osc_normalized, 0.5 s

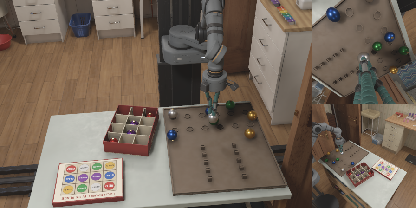R 556 75 145, 0 1 -100, -99 -15 0, 9. Base. Camera 1796 -216 1164, -79 3 -61, 7 100 -4

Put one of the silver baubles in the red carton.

[-0.061, -0.712, 0.000, 0.000, 0.000, 0.000, 0.87, 0.000, 0.000, 0.000]
